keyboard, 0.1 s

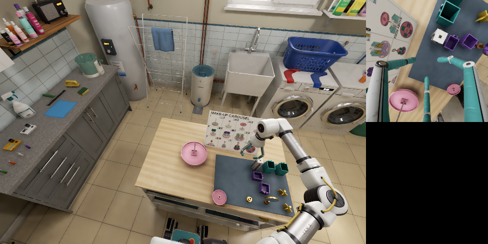R 428 922 473, 0 100 0, -30 0 -95, 67, tips 0 -40 199, 34 20 199, -34 20 199. Base. Camera 1110, 0 78 63, 100 1 0

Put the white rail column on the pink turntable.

> d16 f5 s5 q1 x16 thumb 0 12 -2 index -15 -8 -3 middle 15 -9 -3
